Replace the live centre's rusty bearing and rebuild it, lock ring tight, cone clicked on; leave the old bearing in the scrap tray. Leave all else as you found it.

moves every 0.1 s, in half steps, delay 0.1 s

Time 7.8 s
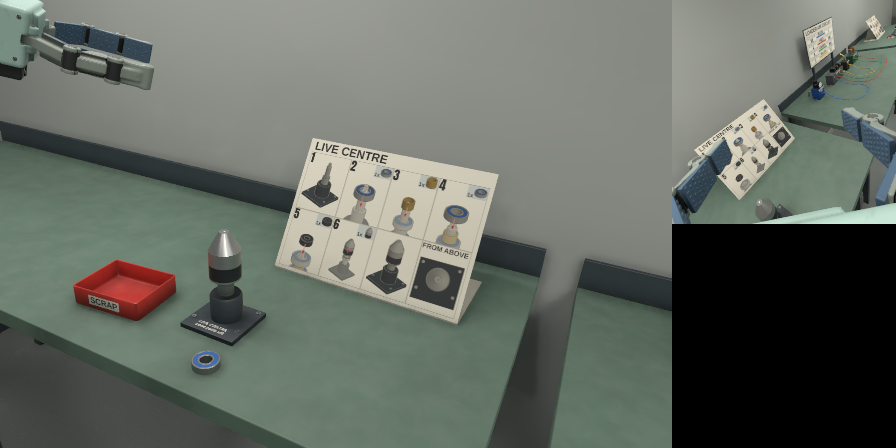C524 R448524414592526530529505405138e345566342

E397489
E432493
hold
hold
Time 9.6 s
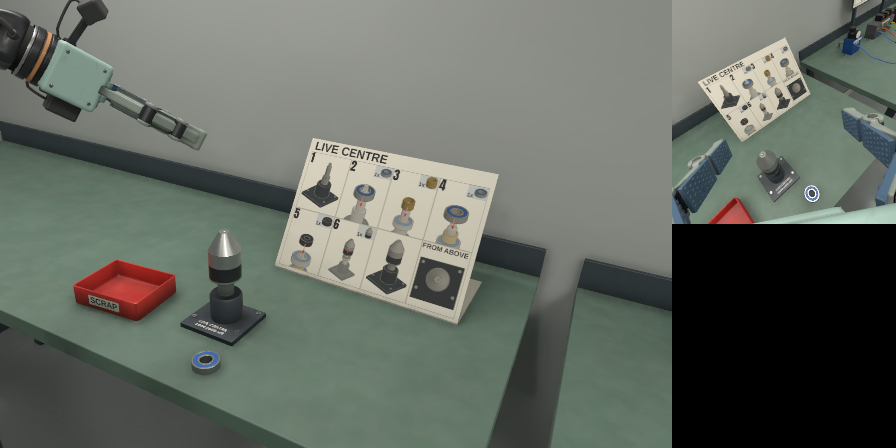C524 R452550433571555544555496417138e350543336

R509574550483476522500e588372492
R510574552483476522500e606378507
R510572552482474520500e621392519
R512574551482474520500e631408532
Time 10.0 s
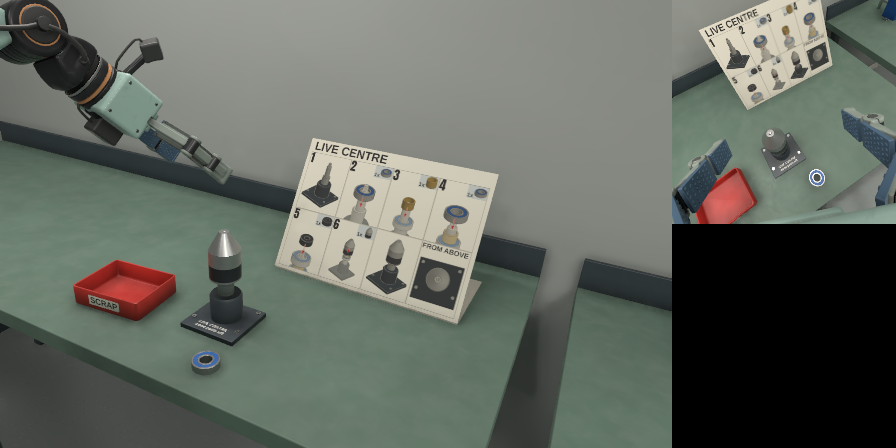C524 R453567444553571546570495428138e368517336

R510572552483476522500e634428541
R508568549484476521500e624452547
R508558542488478519500e602474546
R506546526494486513500e571486533
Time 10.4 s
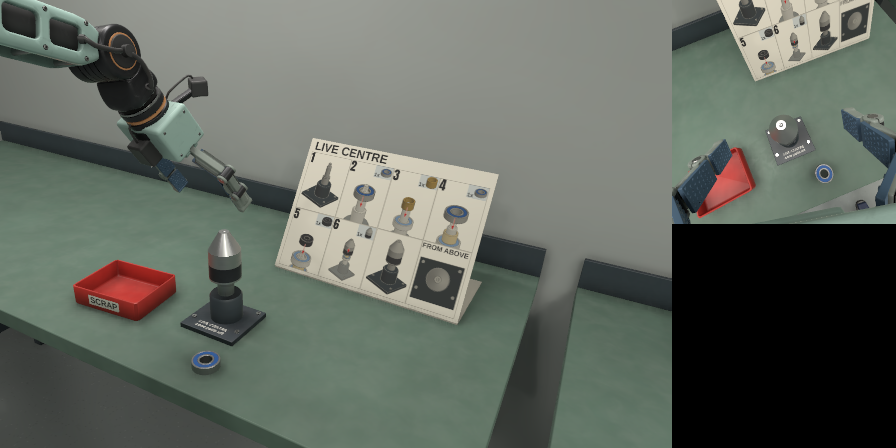C524 R455582455533584543582497442138e394503345

R504534514497494507500e545492517
R500518504499498503500e522496506
Re507498500
hold
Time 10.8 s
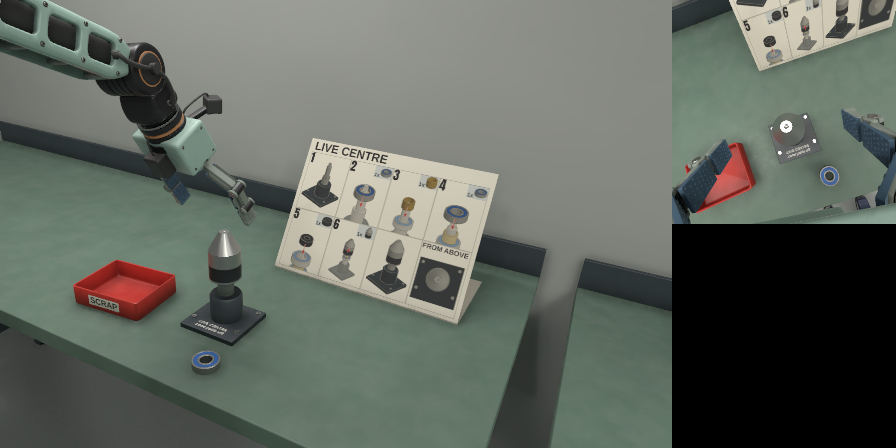C524 R455588458528586542584499446138e405501350

R502500499
hold
hold
R508524514500500500460e513506518
R517550529500500500460e525512539
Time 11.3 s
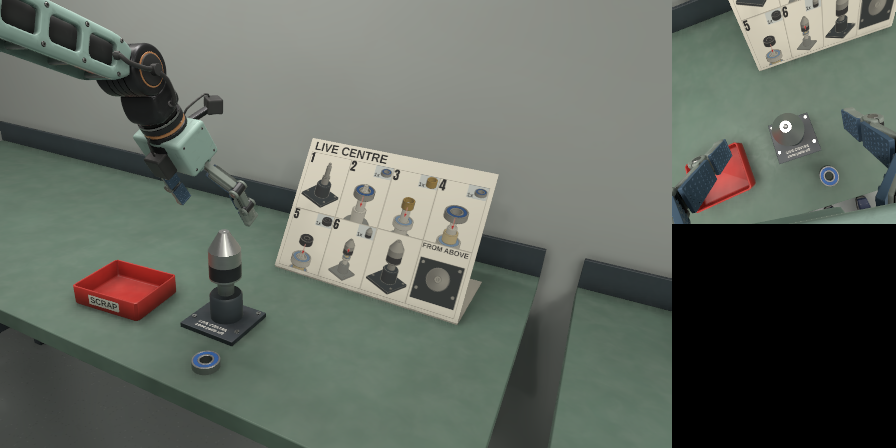C524 R456588457528586543584500446138e405501350

R524576537500500500460e532520551
R519588533e534522554
R511584519e532518542
R504572507e526512529
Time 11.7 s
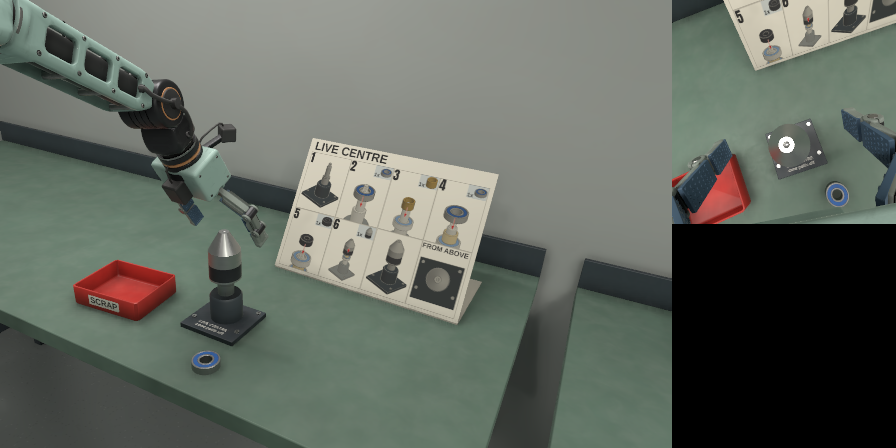C524 R460603464528586542584499446138e411505361

R499554498503500501460e522508517
R499536498503500501460e515506510
R500516500500498500461e510502506
R500506500
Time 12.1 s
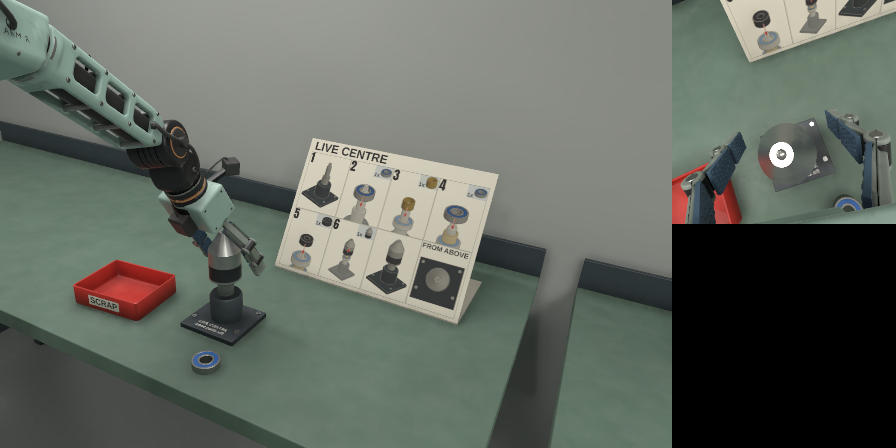C524 R460615465528586543584500446101e416507365

R500500500500500500500
R499500498500500500464
hold
hold
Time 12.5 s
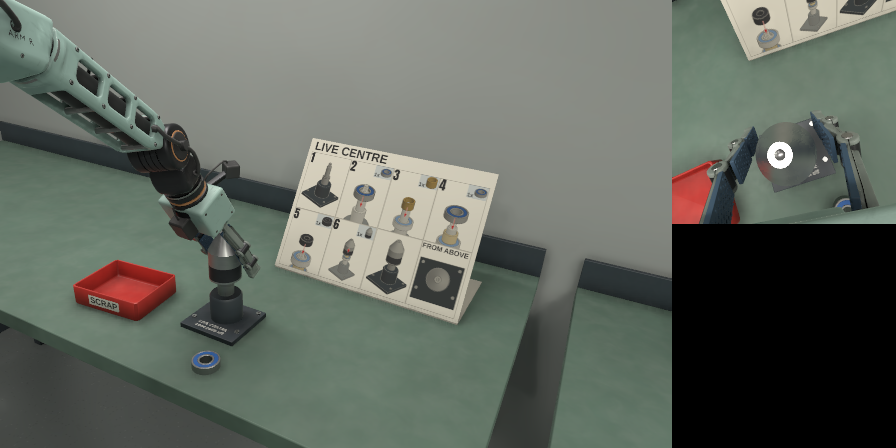C524 R460616465528586543584500446070e416507366

hold
hold
hold
hold
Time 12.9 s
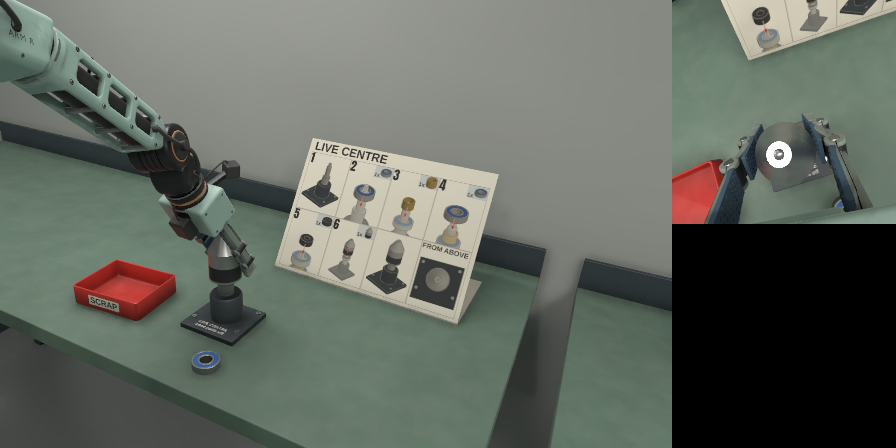C524 R460616465527586543585500447055e416507366

hold
R497494499
R495486496
R495478496e505490485
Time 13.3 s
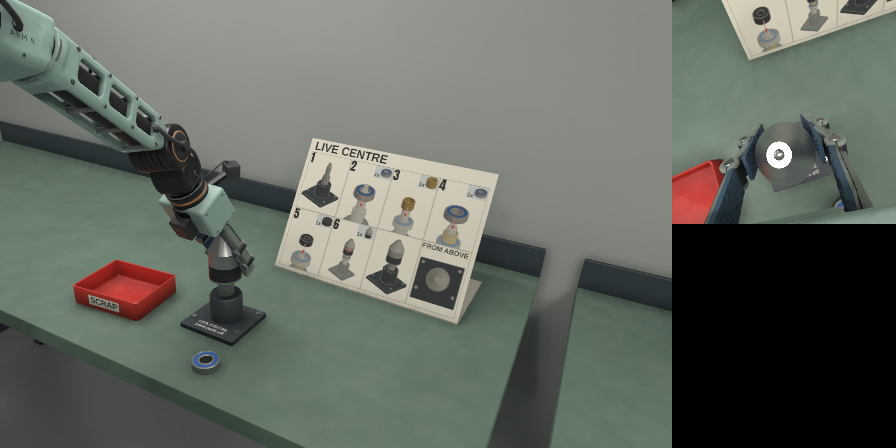C524 R460616465527586543585500447054e416507365

R495470496e510488485
R499464498e508488486
R501460502e505488485
R501446502e504486479
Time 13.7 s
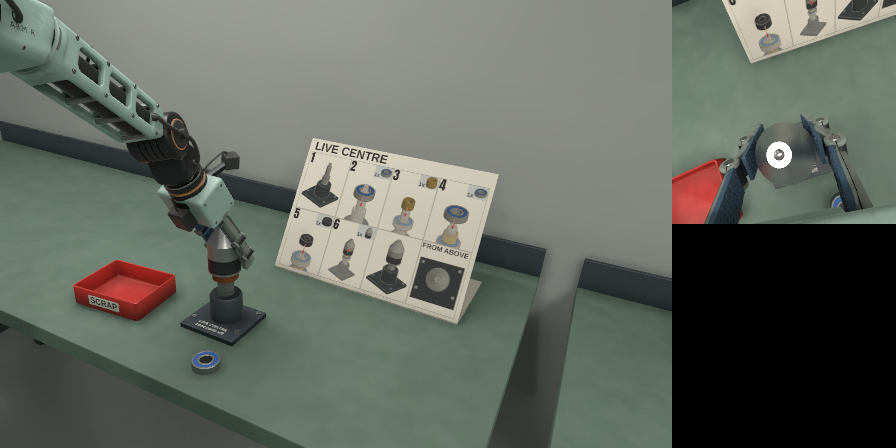C524 R460611465528586543585499447054e418505363

R501440502
R500438500
R499448498
R499470498
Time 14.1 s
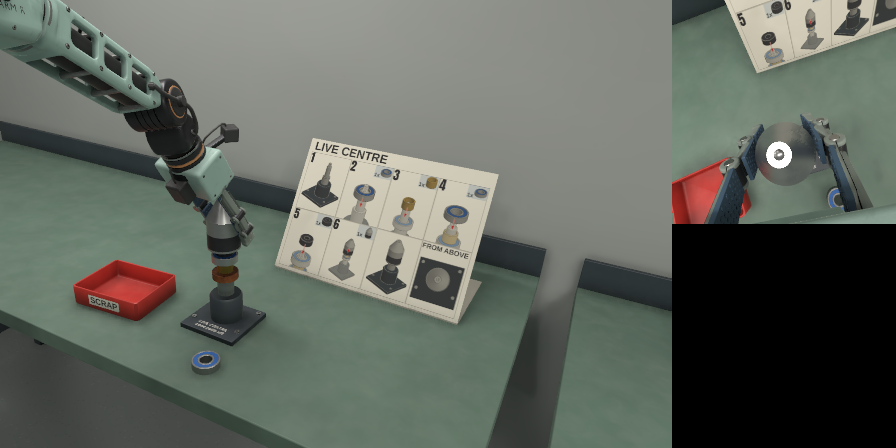C524 R460599465528586543585500447054e419502359

hold
hold
hold
R510490482500504500500
